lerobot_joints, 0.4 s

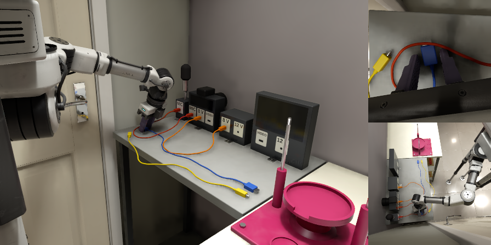R joints -54 99 109 84 -80 -84 -123, 799 237 15, -1 41 -91, 100 3 1, 33. Torso joints 680. Base. Camera 1 -508 443, 77 54 -35, 58 -82 2
{"j1.pos": -53.9, "j2.pos": 98.6, "j3.pos": 109.2, "j4.pos": 83.7, "j5.pos": -79.7, "j6.pos": -84.3, "j7.pos": -123.1, "grip.pos": 30, "t1.pos": 680.2, "forward.pos": 0.0, "left.pos": 0.0, "turn_left.pos": 0.0}

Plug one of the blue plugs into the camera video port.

{"j1.pos": -53.7, "j2.pos": 98.2, "j3.pos": 109.4, "j4.pos": 83.3, "j5.pos": -79.5, "j6.pos": -84.0, "j7.pos": -123.0, "grip.pos": 0, "t1.pos": 679.8, "forward.pos": 0.0, "left.pos": 0.0, "turn_left.pos": 0.0}
